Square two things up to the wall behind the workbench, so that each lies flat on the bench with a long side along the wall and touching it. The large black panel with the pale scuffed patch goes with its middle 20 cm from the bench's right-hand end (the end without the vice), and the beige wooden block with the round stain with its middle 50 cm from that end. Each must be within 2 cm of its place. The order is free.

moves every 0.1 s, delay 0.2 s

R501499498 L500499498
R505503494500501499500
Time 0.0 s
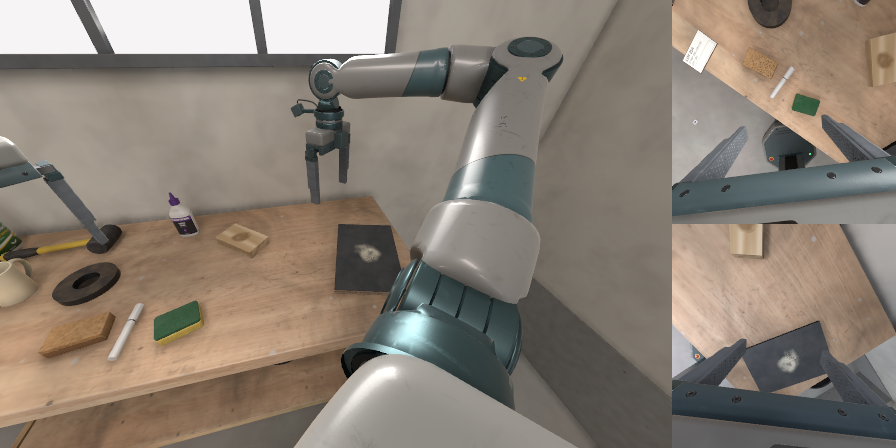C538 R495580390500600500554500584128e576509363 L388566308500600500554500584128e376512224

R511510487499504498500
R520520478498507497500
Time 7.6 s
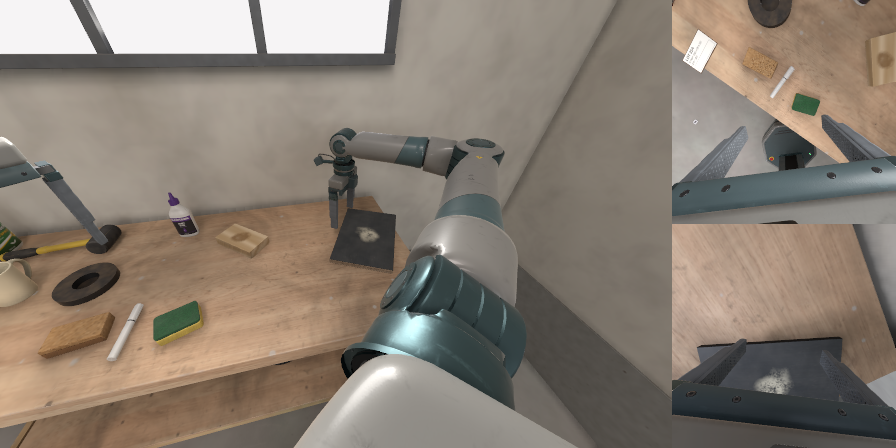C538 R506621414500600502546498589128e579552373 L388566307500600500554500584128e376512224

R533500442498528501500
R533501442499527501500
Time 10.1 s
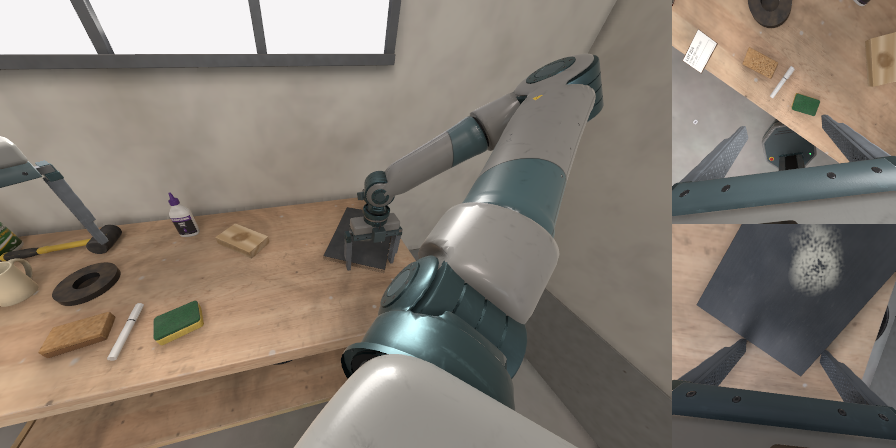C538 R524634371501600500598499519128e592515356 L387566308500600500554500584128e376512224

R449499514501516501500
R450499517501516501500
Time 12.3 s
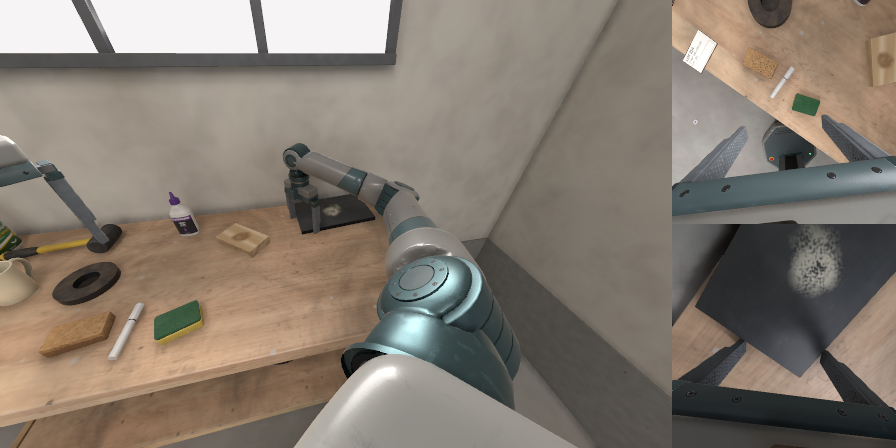C538 R469634422500600499572499431128e542583382 L388566308500600500554500584128e377512224

R508498513
R507498508
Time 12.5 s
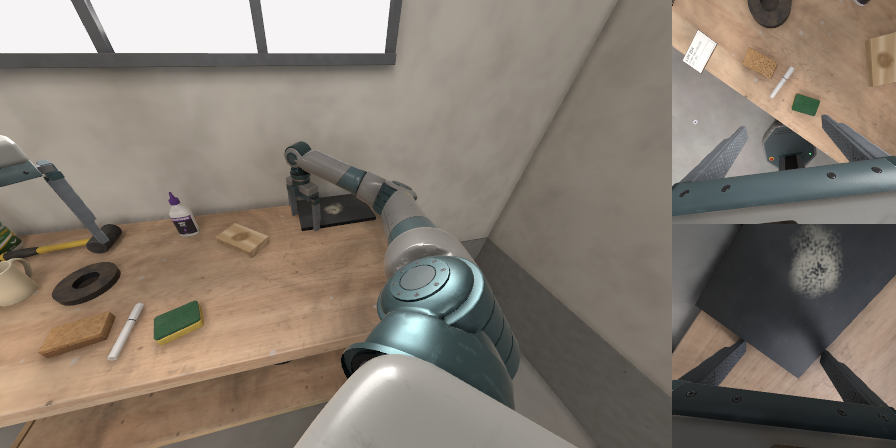C538 R469634426500600499570499428128e541583383 L388566308500600500554500584128e377512224

hold
R505498504
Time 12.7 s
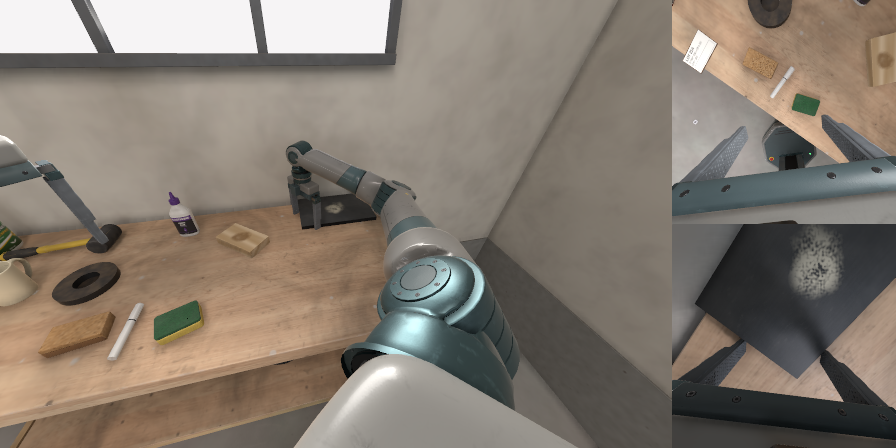C538 R470634428500600499569499428128e540583383 L388566307500600500554500584128e377512224

hold
hold
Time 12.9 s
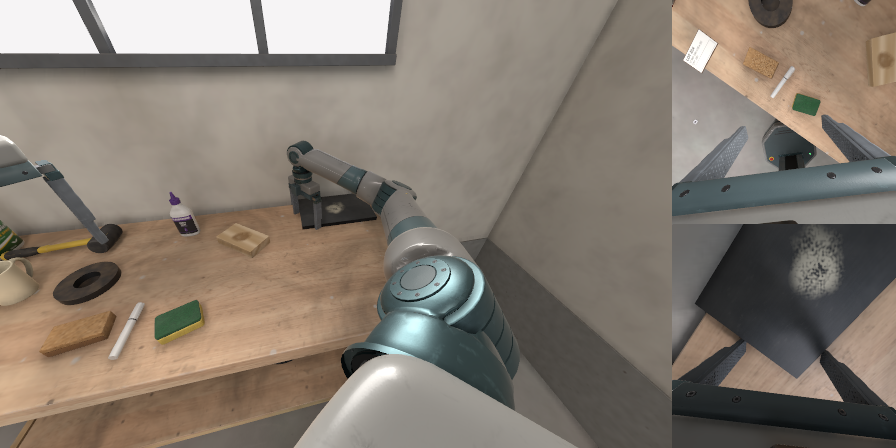C538 R470634429500600499569499428128e541583383 L388566308500600500554500584128e377512224

L501499499
hold
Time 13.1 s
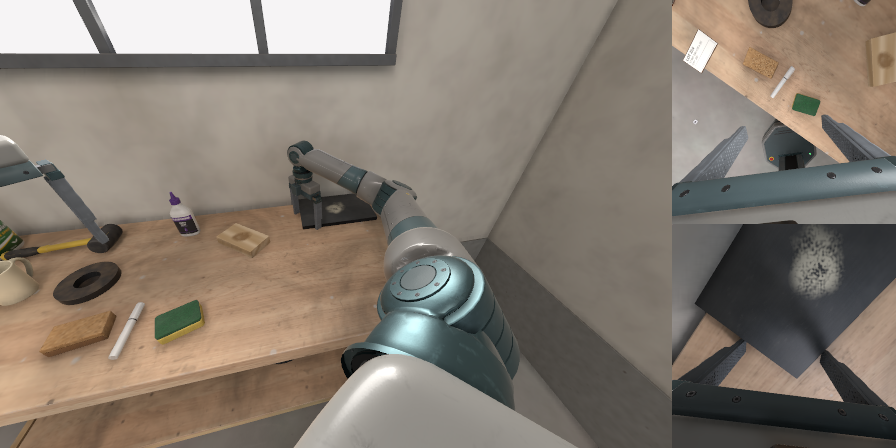C538 R471634429500600499569499428128e541583383 L388566308500600500554500584128e377512225

R502497503
R497491498
R491483492
R484468486501499500500e487488504 L501499499
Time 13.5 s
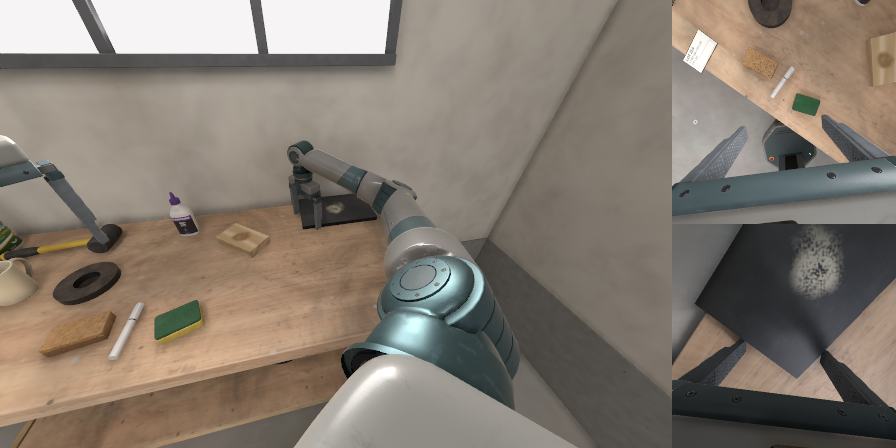C538 R471634429500600499569499428128e541583383 L388566308500600500554500584128e377512225

R476458480501498500497e483477507
R466463471501495500500e480475507
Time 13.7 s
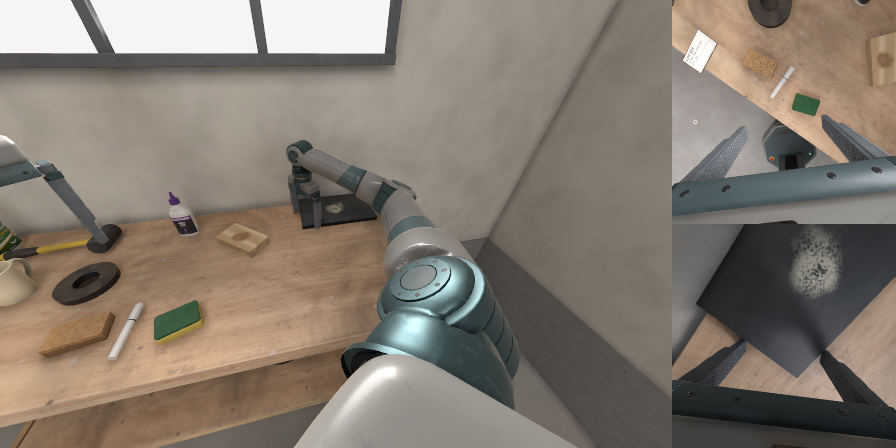C538 R470632428500600499569500427128e540583383 L388566307500600500554500584128e377512224

R457474465500493500491e472483505 L500499497
R450487460500492500500e466487504
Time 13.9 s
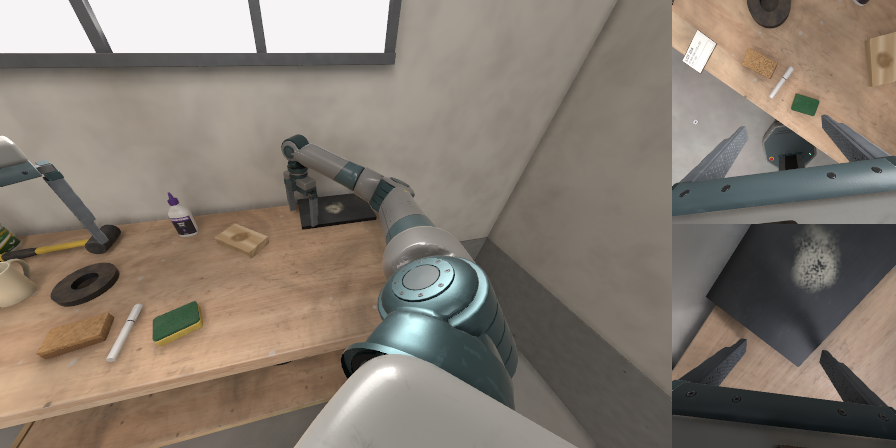C538 R466627425500600500569500428125e538580383 L388566307500600500554500584128e376512223

R446494458499491500490e459493502 L501500500
R445497458500491500500e456493501
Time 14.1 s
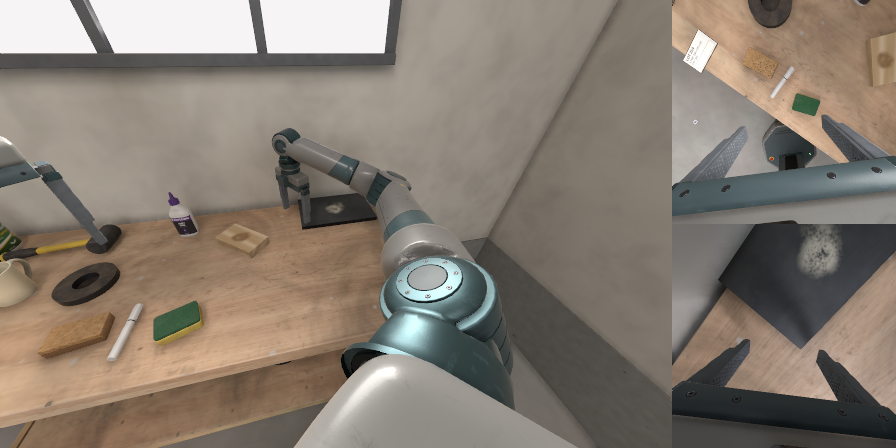C538 R460622421500600501572500430116e535576385 L388566307500600500554500584128e376512224

R444498457500491501491e456495499
R444498457500491501500e452497497 L500499498
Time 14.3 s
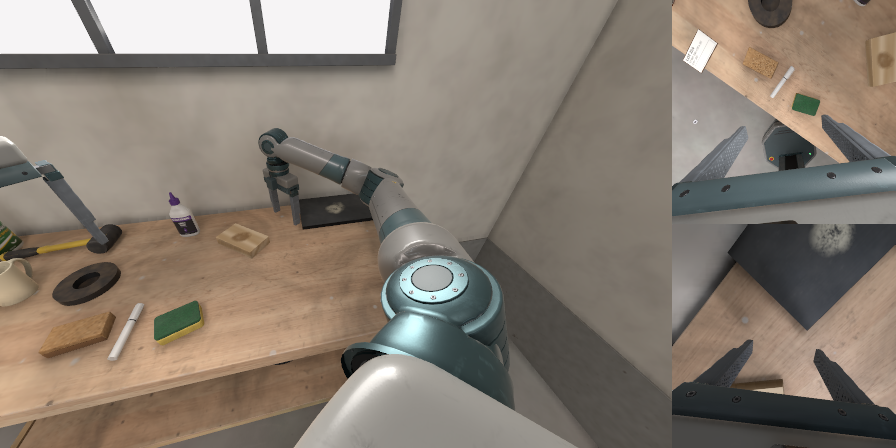C538 R452621414500600500575500434106e529575385 L388566307500600500554500584128e377512224

R444499457500491501490e450498495
R444500457500491500500e447497493
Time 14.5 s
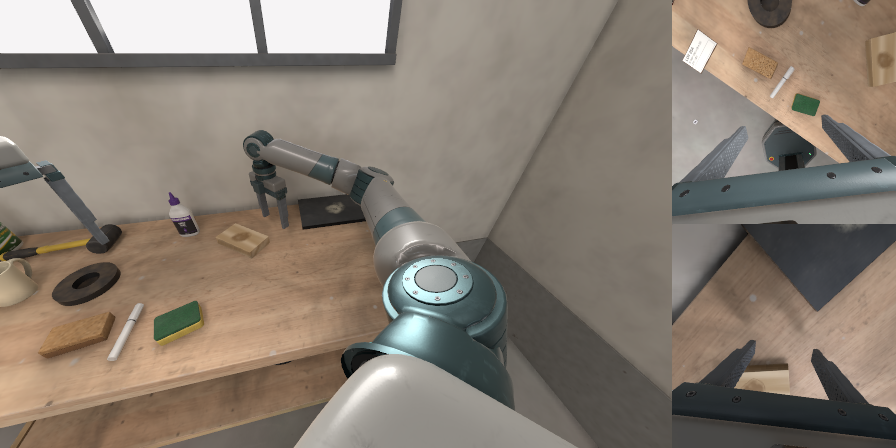C538 R443621408500600500578500437097e523574385 L388566307500600500554500584128e377512224

R444502457500491500500
R444503457500491500500
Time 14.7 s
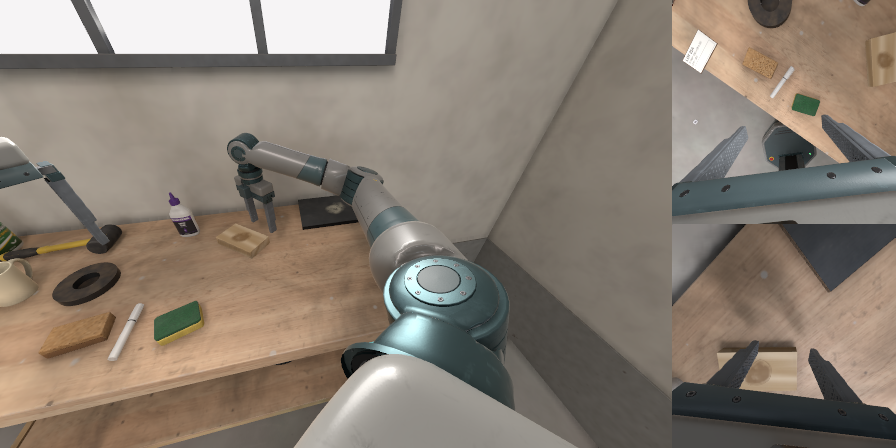C538 R434621401500600500581500441087e515574385 L388566307500600500554500584128e377512224

R446504459500491501500
R454504464500492501500
